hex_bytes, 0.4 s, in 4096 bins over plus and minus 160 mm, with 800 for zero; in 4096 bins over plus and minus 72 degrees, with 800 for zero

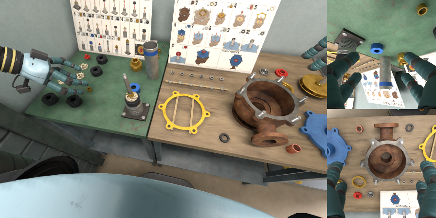R 365 170 212, 0 100 0, -98 0 21, 112, tips 19 -66 131, 19 66 131, -19 66 131, -19 -66 131. L -287 323 318, 55 76 34, -53 1 85, 65, tips 19 41 131, 19 -41 131, -19 -41 131, -19 41 131. Base. Camera 1290, 0 85 53, 100 0 0

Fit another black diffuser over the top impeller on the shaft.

800800800800800800000800800800800800800800800800800800800B49A198BD73E80871D689800800800800800800800800800800800800800800800
